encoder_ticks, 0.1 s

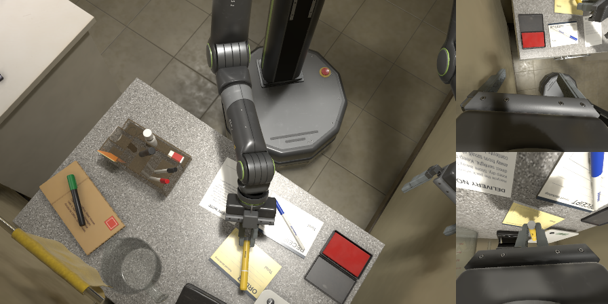R joints 15 7 82 -6 -59 -159, 615 -299 50, 62 -17 -77, 26 97 0, 15. L joints 45 0 75 26 -106 146, 630 72 218, 10 -38 -92, -82 -56 14, 110. Torso joints 828. Camera 723 -367 1106, -30 5 -95, 17 99 0
2215,2130,2986,1982,1381,235,15,2558,2047,2904,2338,841,3709,110,828

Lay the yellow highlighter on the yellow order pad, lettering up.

2214,2126,2957,1976,1411,240,9,2558,2046,2904,2338,841,3709,110,828
